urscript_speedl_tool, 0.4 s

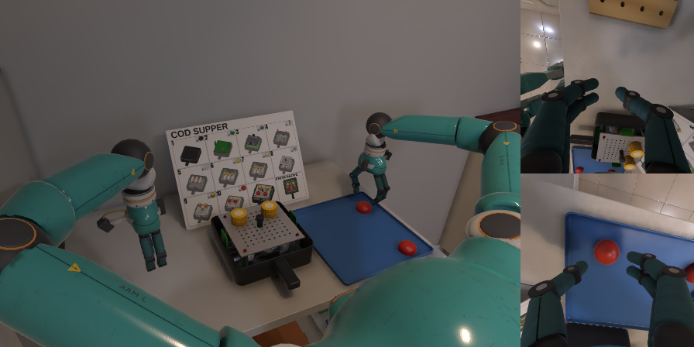R 336 647 946, 0 100 0, 63 0 -78, 56, tips 0 -37 145, 12 36 146, -12 36 146. L -225 548 567, 1 100 0, -48 0 88, 24, tips 0 20 145, 12 -20 147, -12 -20 146. Base. Camera 712, 0 52 86, 100 0 0

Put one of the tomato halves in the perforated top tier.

speedl(in_tool([0.001, 0.000, 0.017, 0.00, 0.00, -0.01]), a=5) # right
rq_move(141) # right
set_thumb([0.000, 0.000, 0.000]) # right
set_index([0.000, 0.000, 0.000]) # right
set_middle([0.000, 0.000, 0.000]) # right
speedl(in_tool([0.000, 0.000, 0.000, 0.00, 0.00, 0.00]), a=5) # left
rq_move(207) # left
set_thumb([0.000, 0.000, 0.000]) # left
set_index([0.000, 0.000, 0.000]) # left
set_middle([0.000, 0.000, 0.000]) # left
set_base([0.000, 0.000, 0.000])
